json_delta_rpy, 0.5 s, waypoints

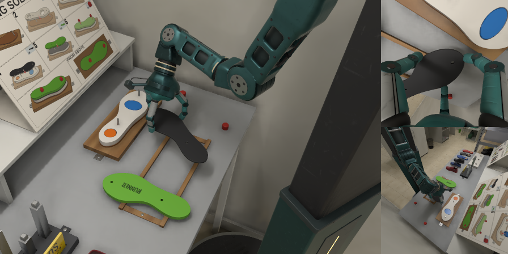R 396 132 84, -1 1 -100, 55 -83 -1, 97, tips 0 -58 153, 44 25 152, -53 30 153. Base. Camera -366 593 934, 57 -43 -71, -54 -84 8

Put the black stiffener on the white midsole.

{"arm": {"position": {"x": 50.5, "y": -3.7, "z": 13.8}, "rotation": {"roll": 0.0, "pitch": 0.1, "yaw": -32.9}, "grip": 0.56, "thumb": {"thumb_x": 0.0, "thumb_y": 12.1, "thumb_z": -0.8}, "index": {"index_x": -12.0, "index_y": -10.0, "index_z": -2.0}, "middle": {"middle_x": 14.0, "middle_y": -12.0, "middle_z": -0.1}}, "base": {"forward": -0.1, "left": 0.0, "turn_left": 0.0}}
